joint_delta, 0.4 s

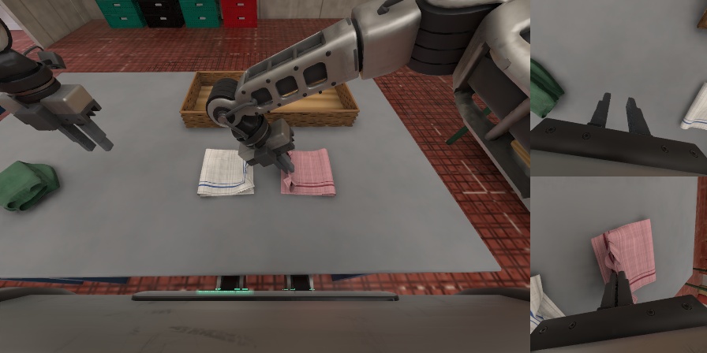R joints 102 -2 -116 90 -77 99 -91, 373 -57 824, -3 -58 -82, -4 -82 58, 2. L joints 108 77 -104 111 95 -92 34, 385 367 892, 0 0 -100, 2 -100 0, 29. Torso joints 311. Base. Head 0 56. Camera 111 0 1172, 56 0 -83, 0 -100 0

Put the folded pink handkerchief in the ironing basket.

R546551563536523496487511 L500499500500500500501500 B500500500 E500499
